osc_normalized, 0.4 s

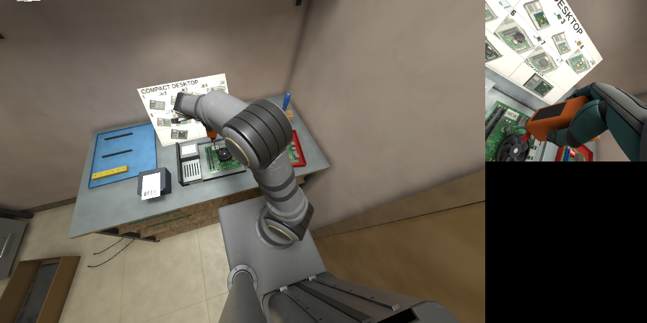R 504 139 228, -8 -16 -98, 94 -35 -2, 37, tips 13 13 105, 18 62 106, 3 63 106. Base. Camera 4 141 744, 48 -14 -86, -28 -96 0

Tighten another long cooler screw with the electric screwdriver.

[-0.003, -0.002, -0.036, 0.000, 0.000, 0.000, 0.47, 0.007, -0.001, 0.006, 0.000, 0.000, 0.000, 0.000, 0.000, 0.000, 0.000, 0.000, 0.000]
